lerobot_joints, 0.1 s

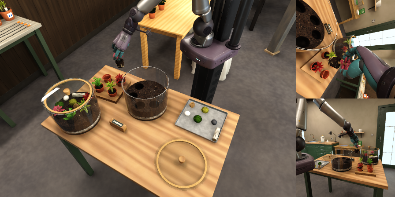R joints 20 17 -4 109 -123 -23 62, 550 -159 280, 26 -41 -88, 80 60 -5, 37, tips 15 22 124, 24 73 125, 6 74 125, -10 43 56, -22 42 51. Torso joints 784. Base. Camera 924 678 930, -36 -55 -75, -81 59 -4
{"j1.pos": 20.1, "j2.pos": 17.5, "j3.pos": -3.9, "j4.pos": 109.4, "j5.pos": -123.0, "j6.pos": -22.6, "j7.pos": 61.6, "grip.pos": 39, "thumb_x.pos": 14.6, "thumb_y.pos": 21.6, "thumb_z.pos": 124.3, "index_x.pos": 24.2, "index_y.pos": 73.3, "index_z.pos": 125.2, "middle_x.pos": 6.1, "middle_y.pos": 74.4, "middle_z.pos": 125.1, "ring_x.pos": -10.2, "ring_y.pos": 43.0, "ring_z.pos": 56.4, "little_x.pos": -21.8, "little_y.pos": 41.9, "little_z.pos": 51.1, "t1.pos": 784.4, "forward.pos": 0.0, "left.pos": 0.0, "turn_left.pos": 0.0}

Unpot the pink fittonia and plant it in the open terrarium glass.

{"j1.pos": 5.0, "j2.pos": 9.9, "j3.pos": -11.9, "j4.pos": 114.5, "j5.pos": -139.7, "j6.pos": -16.7, "j7.pos": 86.7, "grip.pos": 23, "thumb_x.pos": 14.5, "thumb_y.pos": 30.0, "thumb_z.pos": 123.0, "index_x.pos": 23.5, "index_y.pos": 72.8, "index_z.pos": 124.9, "middle_x.pos": 6.1, "middle_y.pos": 67.2, "middle_z.pos": 123.2, "ring_x.pos": -10.4, "ring_y.pos": 43.2, "ring_z.pos": 56.2, "little_x.pos": -21.3, "little_y.pos": 41.1, "little_z.pos": 51.3, "t1.pos": 784.4, "forward.pos": -0.1, "left.pos": -0.1, "turn_left.pos": 0.0}
